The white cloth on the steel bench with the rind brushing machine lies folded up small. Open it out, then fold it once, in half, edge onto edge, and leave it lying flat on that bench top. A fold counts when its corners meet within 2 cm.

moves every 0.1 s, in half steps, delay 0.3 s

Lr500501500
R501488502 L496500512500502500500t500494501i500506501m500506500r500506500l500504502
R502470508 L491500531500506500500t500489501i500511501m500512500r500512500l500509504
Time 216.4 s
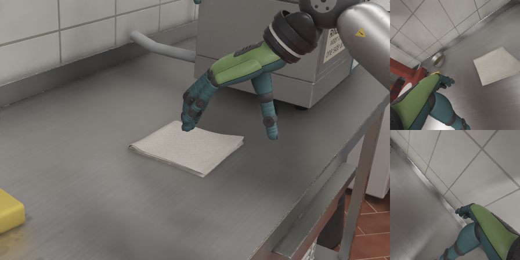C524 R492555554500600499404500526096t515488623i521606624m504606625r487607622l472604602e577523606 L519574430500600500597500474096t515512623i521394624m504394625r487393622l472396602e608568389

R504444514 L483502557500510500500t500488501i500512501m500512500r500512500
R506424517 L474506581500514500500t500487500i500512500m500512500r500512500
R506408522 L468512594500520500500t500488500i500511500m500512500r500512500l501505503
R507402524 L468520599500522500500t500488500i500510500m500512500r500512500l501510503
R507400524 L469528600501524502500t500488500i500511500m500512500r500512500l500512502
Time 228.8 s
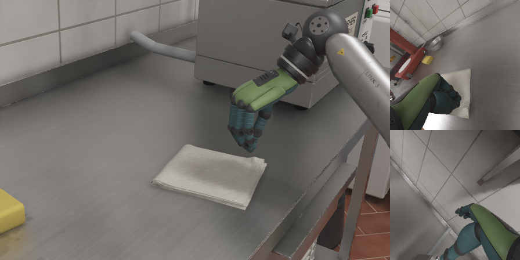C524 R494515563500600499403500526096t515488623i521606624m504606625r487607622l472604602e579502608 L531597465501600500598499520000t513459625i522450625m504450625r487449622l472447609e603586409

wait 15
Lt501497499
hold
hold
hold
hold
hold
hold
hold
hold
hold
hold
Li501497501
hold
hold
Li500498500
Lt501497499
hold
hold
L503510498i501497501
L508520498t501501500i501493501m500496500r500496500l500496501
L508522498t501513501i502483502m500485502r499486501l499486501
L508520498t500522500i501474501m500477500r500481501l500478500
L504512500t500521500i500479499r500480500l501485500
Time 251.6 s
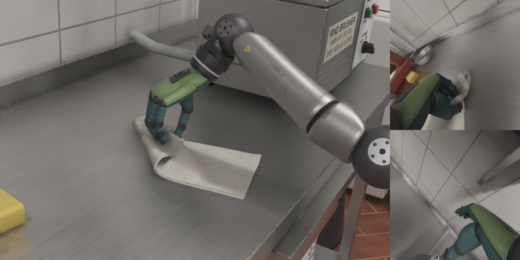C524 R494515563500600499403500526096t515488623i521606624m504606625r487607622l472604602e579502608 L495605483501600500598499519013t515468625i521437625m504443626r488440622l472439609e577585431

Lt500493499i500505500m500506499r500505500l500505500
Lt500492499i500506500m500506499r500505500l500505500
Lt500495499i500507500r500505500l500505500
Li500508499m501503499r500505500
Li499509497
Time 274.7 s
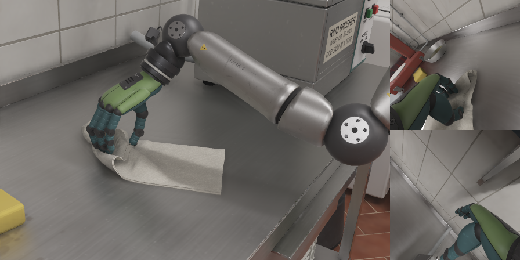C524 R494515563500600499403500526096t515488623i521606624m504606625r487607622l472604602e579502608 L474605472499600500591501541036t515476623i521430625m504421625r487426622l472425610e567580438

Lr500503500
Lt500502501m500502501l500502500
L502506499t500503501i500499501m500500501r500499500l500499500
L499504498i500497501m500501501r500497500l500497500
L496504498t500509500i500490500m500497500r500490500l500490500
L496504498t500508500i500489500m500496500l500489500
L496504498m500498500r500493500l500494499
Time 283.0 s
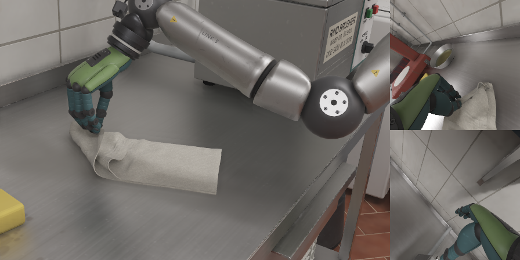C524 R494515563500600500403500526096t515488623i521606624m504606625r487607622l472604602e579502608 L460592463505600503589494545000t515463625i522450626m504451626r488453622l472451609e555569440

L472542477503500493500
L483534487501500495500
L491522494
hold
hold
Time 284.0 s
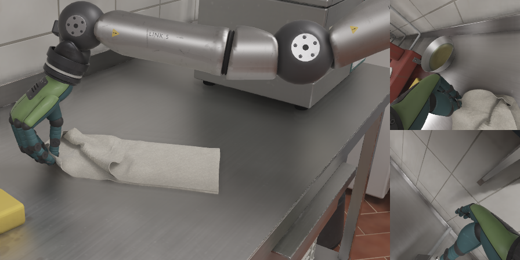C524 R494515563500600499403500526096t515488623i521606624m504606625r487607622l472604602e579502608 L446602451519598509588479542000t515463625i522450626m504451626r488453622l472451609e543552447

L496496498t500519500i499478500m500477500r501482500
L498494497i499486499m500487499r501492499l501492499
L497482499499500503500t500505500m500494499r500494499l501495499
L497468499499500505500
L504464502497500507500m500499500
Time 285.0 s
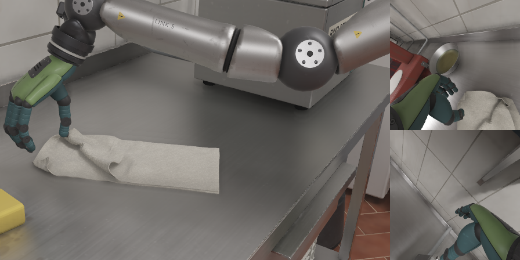C524 R494515563500600499403500526096t515488623i521606624m504606625r487607622l472604602e579502608 L446592452513599506589486543042t515482625i521425626m504425625r487424622l472422609e545554444

L578502563496498512500
L572502557494498513500
L555504544496498509500
L539506530498498504500
L518504515498500501500
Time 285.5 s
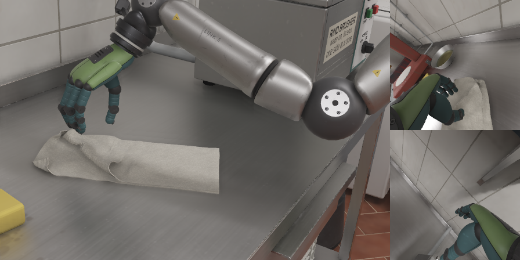C524 R494515563500600499403500526096t515488623i521606624m504606625r487607622l472604602e579502608 L465592467501600501589499545042t515482625i521425626m504425625r487424622l472422609e557570439

L505502504
L500498500500500500500
hold
L500502500
L497516502
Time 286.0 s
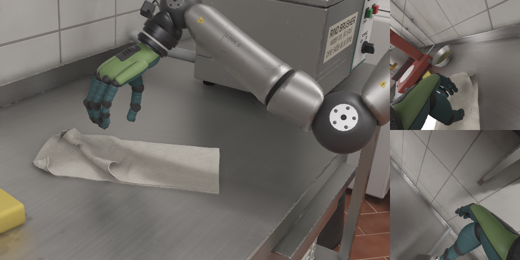C524 R494515563500600499403500526096t515488623i521606624m504606625r487607622l472604602e579502608 L472593472497600499589503546042t515482625i521425626m504425625r487424622l472422609e562576439

L495532503
L497542502
L498544501
L499534503
L499522503
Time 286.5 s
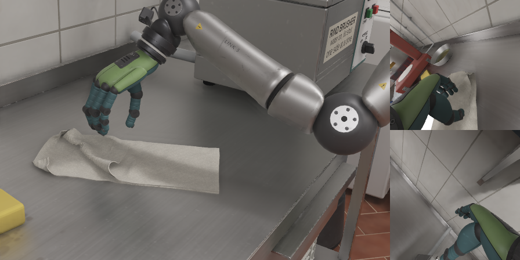C524 R494515563500600499403500526096t515488623i521606624m504606625r487607622l472604602e579502608 L471597472497600499589503546042t515482625i521425626m504425625r487424622l472422609e562577440

L500514500
L501512497
L499508498
hold
hold
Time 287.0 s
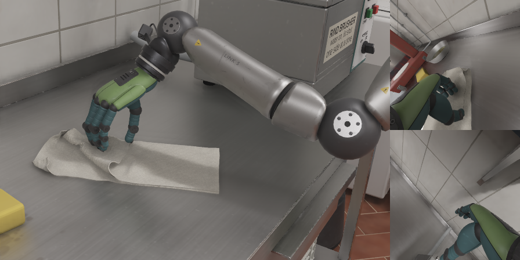C524 R494515563500600499403500526096t515488623i521606624m504606625r487607622l472604602e579502608 L471604473497600499589503546042t515482625i521425626m504425625r487424622l472422609e564579440

Lt500496500i500504500m500503500r500503500l500504500
Lt500494500i500506500m500505500r500505500l500506500
Lt500494500i500506500m500505500r500505500l500506500
Lt500494500i500506500m500505500r500505500l500506500
Lt500495500i500506500m500505500r500505500l500505500
Lt500495500i500506500m500505500r500505500l500505500
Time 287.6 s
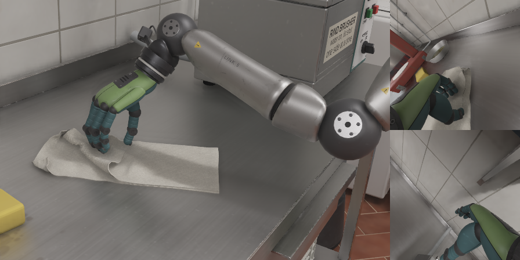C524 R494515563500600499403500526096t515488623i521606624m504606625r487607622l472604602e579502608 L471605472497600499589503546036t515479625i521428626m504427625r487427622l472426609e565579440

Lt500494500i500507500m500505500r500505500l500505500
Lt500494500i500507500m500505500r500505500l501505500
Lt500494500i500507500m500505500r500505500l501505500
Lt500494500i500507500m500505500r500505500l500505500
Lt500494500i500507500m500505500r500505500l500504500
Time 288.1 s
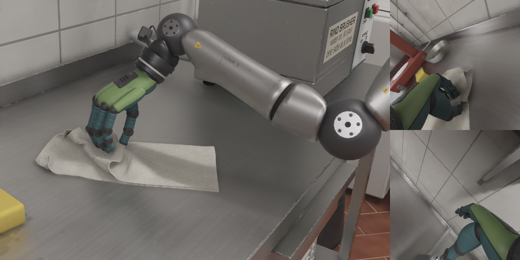C524 R494515563500600499403500526096t515488623i521606624m504606625r487607622l472604602e579502608 L471605472497600499589503546020t515471625i521438626m504435625r487435622l472434609e565579440

Lt500494500i500508499m500506500r500505500l500504500
Lt500493499i500508498m500506500r500506500l500504500
Lt500491499m500506500r500506500l500504500
Lt500495499i500503499m500506500r500506500l500505500
Lm500507499r500506500l500505500
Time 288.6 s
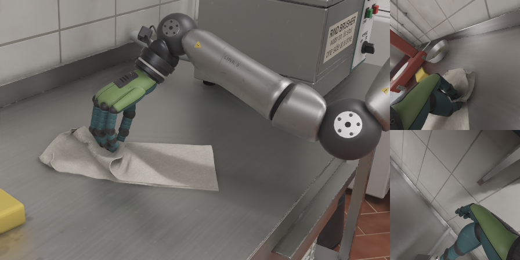C524 R494515563500600499403500526096t515488623i521606624m504606625r487607622l472604602e579502608 L471605472497600499589503546004t515464625i521447626m504443626r487443622l472442609e565579440

Lt501491497i500505498m500503498l500505500
Lt501486496i499506498m500503498
Lt502481494i499508497m500503497
Lt502480494i499509497
Lm501504498
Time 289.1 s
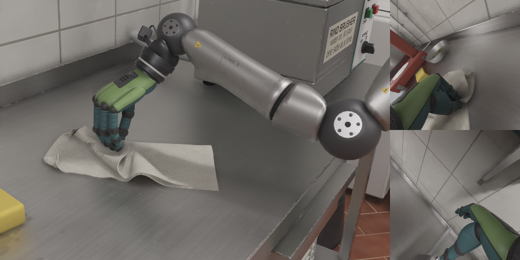C524 R494515563500600499403500526096t515488623i521606624m504606625r487607622l472604602e579502608 L471605472497600499589503546001t514465626i521450626m504449627r487452622l472449609e565579440

hold
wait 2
L500498500
L496488498
L492478495
L490472492
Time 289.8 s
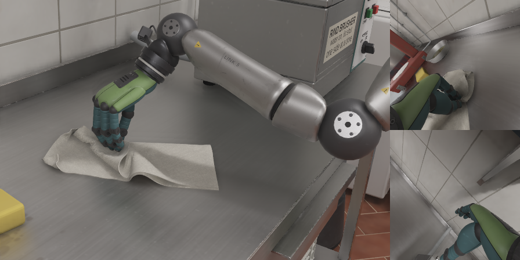C524 R494515563500600499403500526096t515488623i521606624m504606625r487607622l472604602e579502608 L471605472497600499589503546000t515463626i522449626m504447626r487453622l472451609e565579440

L491474494e487484494
L493484497
hold
hold
hold
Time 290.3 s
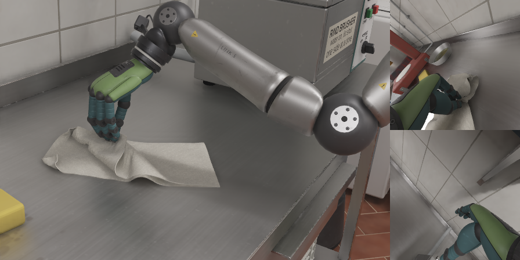C524 R494515563500600499403500526096t515488623i521606624m504606625r487607622l472604602e579502608 L469599471497600499589503546000t515463626i522449626m504447626r487453622l472451609e562577440

L508512505
L514522508
L515526510
L515524510t501482494i498509497
L510516508t501490496i499502499m500498499r500493501l499494501
Lt500506499i500487501m500488500r499484501l498483502
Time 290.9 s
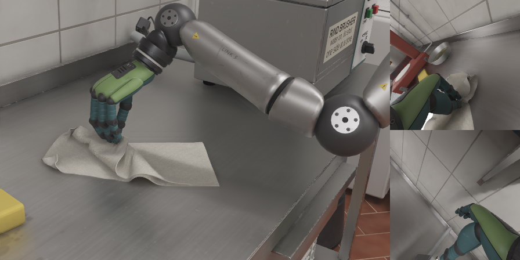C524 R494515563500600499403500526096t515488623i521606624m504606625r487607622l472604602e579502608 L470601472497600499589503546000t515463626i522449626m504447626r487453622l472451609e563577439

L500502500t500518499i500479499m500484499r499476500l500478501
Lt500521499i499480499m500482499r501483499l502479499
Lt500514500i500487499
Lt500505500m500494500r501494499
hold
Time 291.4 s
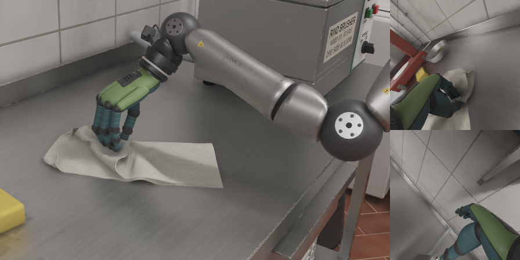C524 R494515563500600499403500526096t515488623i521606624m504606625r487607622l472604602e579502608 L472604473497600499589503546016t515468625i521438626m504437626r486437623l470435611e565579440

hold
hold
hold
hold
L500498500
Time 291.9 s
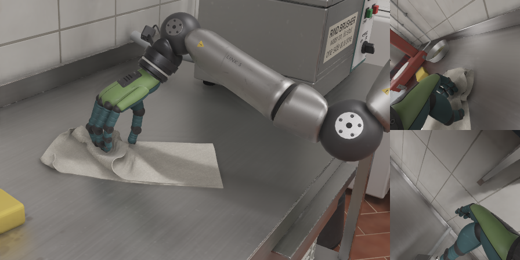C524 R494515563500600499403500526096t515488623i521606624m504606625r487607622l472604602e579502608 L472604473497600499589503546042t515482625i521425625m504425625r488425621l473423609e565579440

hold
L500496500
hold
L500494500500502500500
L500482500500508500500
L499466498500518500500
L499458498500526500500
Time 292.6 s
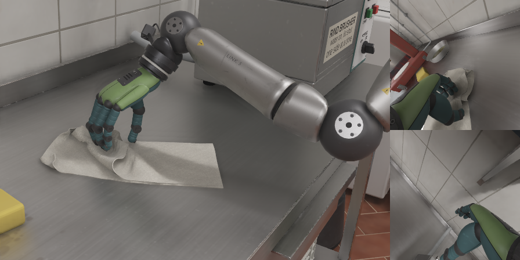C524 R494515563500600499403500526096t515488623i521606624m504606625r487607622l472604602e579502608 L472604473497600499589503546042t515482625i521425625m504425625r488425621l473423609e565579440

L501456497501532497500
L506458494501534497500
L511458487500534500500
L520462479502536499500
L526464473501536497500
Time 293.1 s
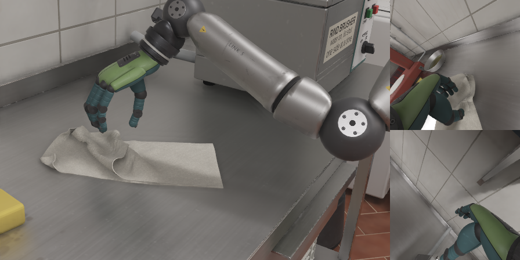C524 R494515563500600499403500526096t515488623i521606624m504606625r487607622l472604602e579502608 L472594473498600499597502525042t515482625i521425625m504425625r488425621l473423609e564576435

L533468466501536497500
L539470460501536497500
L545474451502534499500
L551478446502536499500
L556484443499536498500
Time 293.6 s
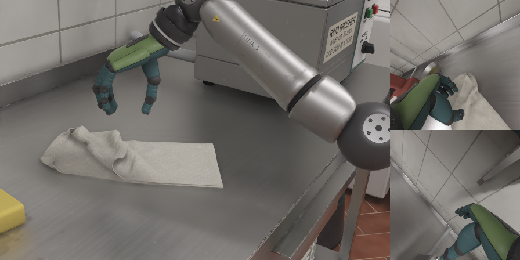C524 R494515563500600499403500526096t515488623i521606624m504606625r487607622l472604602e579502608 L479584466499600500600501492042t515482625i521425625m504425625r488425621l473423609e567573422

L556488443499534498500
L547492453501526497500
L534496463502518499500
L518500480
hold
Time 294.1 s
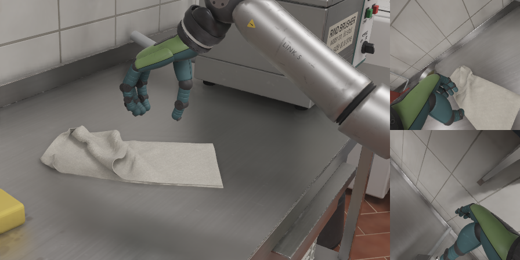C524 R494515563500600499403500526096t515488623i521606624m504606625r487607622l472604602e579502608 L494579452500600499592500460042t515482625i521425625m504425625r488425621l473423609e579568403

L500500500499500498500
hold
hold
L505508516500496500500
L511518533500492500500
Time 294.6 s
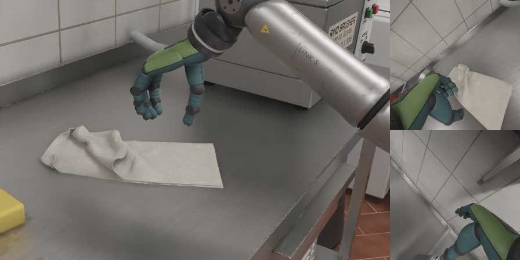C524 R494515563500600499403500526096t515488623i521606624m504606625r487607622l472604602e579502608 L497579449500600500589499455042t515482625i521425625m504425625r488425621l473423609e584566397

L518530550500488500500
L520544560500484500500
L522558564500480500500
L520566556500478500500
L515568540500480500500
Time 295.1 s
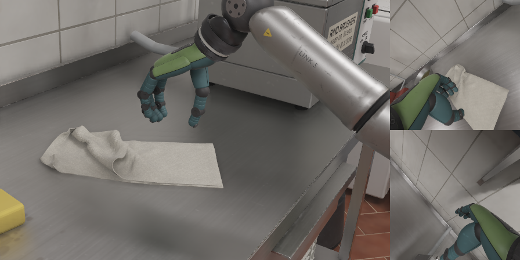C524 R494515563500600500403500526096t515488623i521606624m504606625r487607622l472604602e579502608 L500584456501600500592499461042t515482625i521425625m504425625r488425621l473423609e584569400

L508562525500484500500
L503544510500490500500
L501530502500494500500
L500522500
L503520498
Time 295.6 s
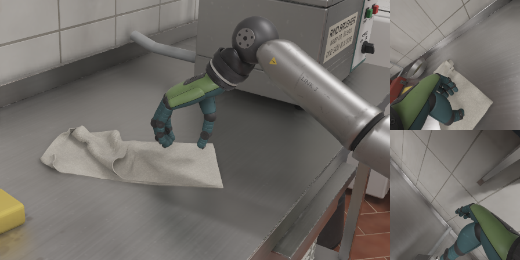C524 R494515563500600500403500526096t515488623i521606624m504606625r487607622l472604602e579502608 L504601468501600500598499478042t515482625i521425625m504425625r488425621l473423609e588580409

L517512490500508500500
L533502480500516500500
L550502470500522500500
L561502466500526500500i499501500
L566502462500528500500
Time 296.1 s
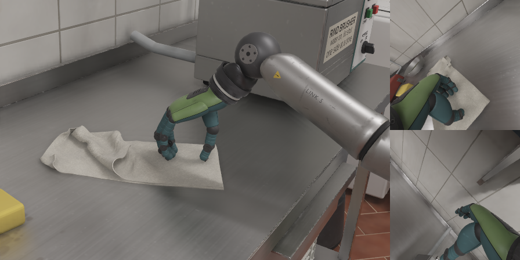C524 R494515563500600499403500526096t515488623i521606624m504606625r487607622l472604602e579502608 L506605466500600500597499476042t515482625i521424625m504425625r488425621l473422609e591581409

L563502464500528500500
L554502470499524498500
L540498478499518498500
L523484488502510499500
L505470497502502499500
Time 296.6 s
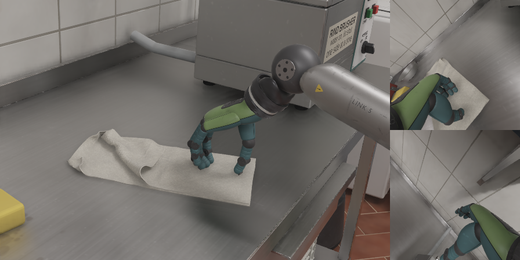C524 R494515563500600499403500526096t515488623i521606624m504606625r487607622l472604602e579502608 L522605458500600499588500453041t515481625i520425625m504425625r488425621l473422609e605571392

L491462501500486500500
L480462505500472500500
L467466511500464500500
L456470512500462500500
L451476516500462500500
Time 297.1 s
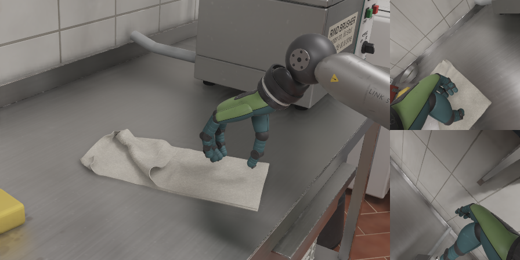C524 R494515563500600499403500526096t515488623i521606624m504606625r487607622l472604602e579502608 L525599456500600500589499454041t515481625i520425625m504425625r488425621l473422609e608566387

L451484516498462501500
L453490515498462501500
L455492515501464502500
L456494517501464502500
L455496518498462501500
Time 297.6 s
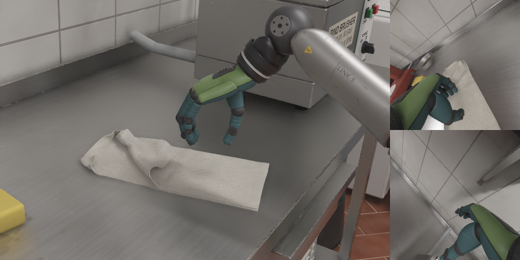C524 R494515563500600500403500526096t515488623i521606624m504606625r487607622l472604602e579502608 L513593459500600500599500488041t515481625i520425625m504425625r488425621l473422609e595574398

L455498518498462501500
L455498518498464501500
L456498517500466500500
L463498516500470500500
L477500509
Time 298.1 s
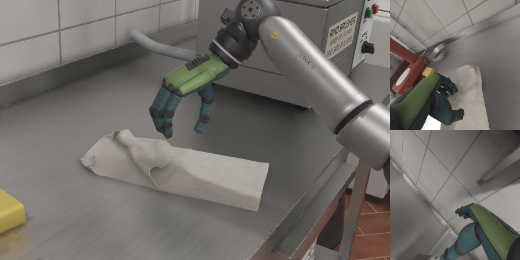C524 R494515563500600500403500526096t515488623i521606624m504606625r487607622l472604602e579502608 L500591463499600500597501523041t515481625i520425625m504425625r488425621l473422609e582580413

L492500502498494501500
L500500500
hold
L502502503t500497500i501503500m500503500r500502500l500502500
L509510511501500502500t500491500i501509500m500508500r500508500l500508500
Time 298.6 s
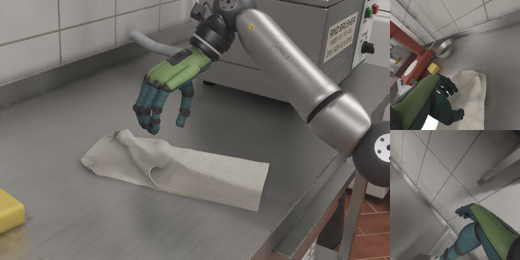C524 R494515563500600500403500526096t515488623i521606624m504606625r487607622l472604602e579502608 L494591466499600499592502540041t515481625i520425625m504425625r488425621l473422609e574580424

L517520520501498502500t500487500i500512500m500512500r500512500l500511500
L522530524499494503500t500498500i500501500m500501500r500507500l500507500
L521538523498494501500t501494498i500503499m500502499r500506500l500506500
L515538517498496501500t500496500i500504500m500504500r500503500
L505530509500496500500t500496499i500503500m500502500
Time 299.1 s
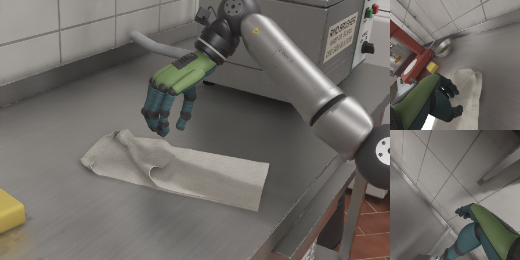C524 R494515563500600499403500526096t515488623i521606624m504606625r487607622l472604602e579502608 L496594469498600499591502541022t515472625i521435626m504435625r488434621l473432609e576582425

L502528503t500495499i500504499m500501500
L501522502t500501500i500501500
L500520500t500498500i500502500m500502500
L500518500t500502501i500500501
L502512499t500499500m500500501r500504500l500504500
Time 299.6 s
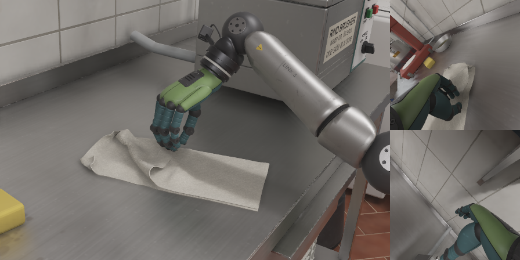C524 R494515563500600499403500526096t515488623i521606624m504606625r487607622l472604602e579502608 L499603472497600499590503544015t515467623i521438625m504436625r488438621l472436609e580586428

Lt500498500i500502500m500500499r500505500e500496493
L498504497t500499500i500500499m500500499r500502500l500502500
L493504497t500503500i500498500m500499500r500496500l500496500
L493502497t500507500i500493500m500496501r500491500l500492500
L495502496501500497500t500505501i500494501m500497501r500494500l500494500
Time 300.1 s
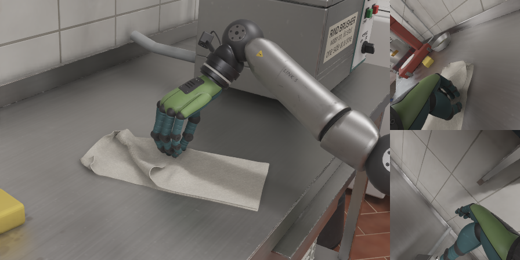C524 R494515563500600499403500526096t515488623i521606624m504606625r487607622l472604602e579502608 L499605472497600499590503544013t515466624i521440625m504437625r488442621l472439609e581586427

L495502496t500509501i500490501m500494501r500493500l500493500
L493502497t500507501i500493501m500496501r500497500l500497500
L493504497t500512500i500489500m500491500r500494500l500494500
L493504497t500507500i500494500m500495500r500499500l500499500
L495504496t500512500i500490500m500490500r500494500l500494500
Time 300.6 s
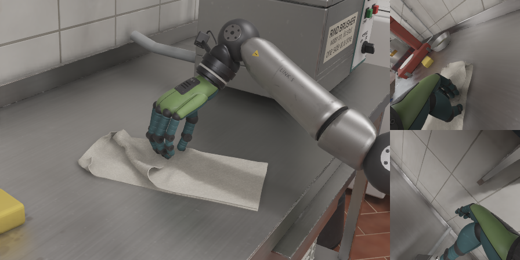C524 R494515563500600499403500526096t515488623i521606624m504606625r487607622l472604602e579502608 L497605471498600499590502544024t515472624i521433625m504433625r488432621l472430609e580585427

L495502496501500497500r500496500l500496500
L493502497t500513500i500489500m500490500r500493500l500493500
L493504497m500492500
L495504496t500502500i500492499m500492500r500494500l500494500
L495502496t500501500i500492499m500492500r500494500l500494500
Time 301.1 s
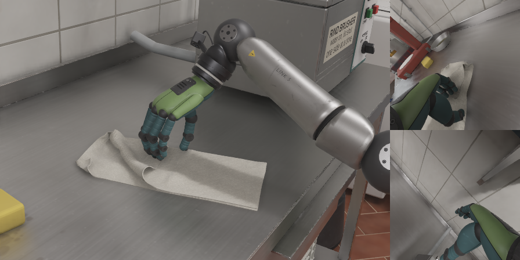C524 R494515563500600499403500526096t515488623i521606624m504606625r487607622l472604602e579502608 L496605470499600499590501544048t515485624i521422625m504422625r488425622l472423610e579585427

L493502497t500499500m500493500r500495500
L493502497t500502500i500495500m500493500r500495500l500495500
L493502497t500502500i500501501r500496500l501497500
L493502497t500504500m500496501r500496500l501497499
L493502497t500504500i500502501m500496501r500496500l500497499
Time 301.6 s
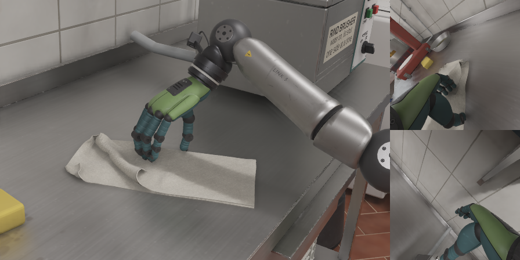C524 R494515563500600499403500526096t515488623i521606624m504606625r487607622l472604602e579502608 L494605469499600499590501544065t515490624i521410624m504411624r487417622l472414610e578585427

L495502496t500504501
L495502496t500504500i500498500m500495500r500496500l499495498
L493502497t500503500i500497500
L493502497t500504500i500494500m499494500r500495500l500495498
L493502497502500499500i500495500
